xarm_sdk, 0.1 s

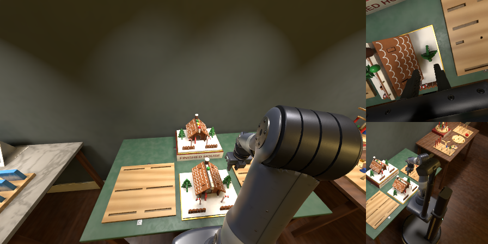R 384 -163 196, 9 1 -100, -2 -100 -1, 30. Base. Camera 28 144 782, 81 -9 -59, -11 -99 0
arm.set_servo_cartesian([384.4, -163.3, 195.7, -179.5, -5.4, -1.3])
arm.set_gripper_position(235)
base.move(0.0, 0.0, 0.0)

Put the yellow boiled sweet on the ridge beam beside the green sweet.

arm.set_servo_cartesian([369.6, -221.8, 176.5, -179.9, -4.3, -1.2])
base.move(-0.1, 0.0, 0.0)
